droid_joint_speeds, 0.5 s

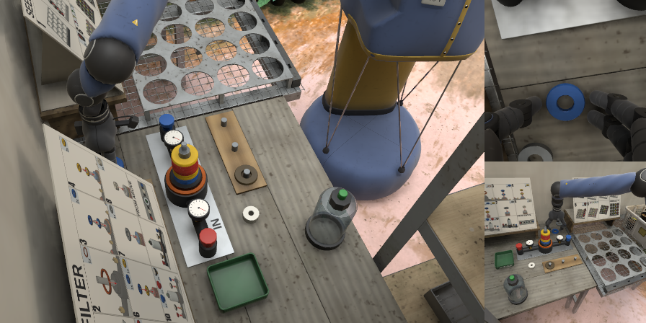R joints -26 121 -8 72 -63 37 83, 595 -950 24, 0 0 -100, 100 7 0, 65, tips 0 -44 177, 15 43 178, -15 43 178. Torso joints 456. Base. Camera 1249 -737 981, -56 9 -82, 7 100 7

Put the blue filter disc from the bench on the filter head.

[-0.01, 0.00, 0.01, -0.01, 0.00, 0.00, 0.02, 0.81, 0.000, 0.023, -0.003, 0.000, -0.018, -0.001, 0.000, -0.018, -0.001, 0.000, 0.000, 0.000, 0.000]
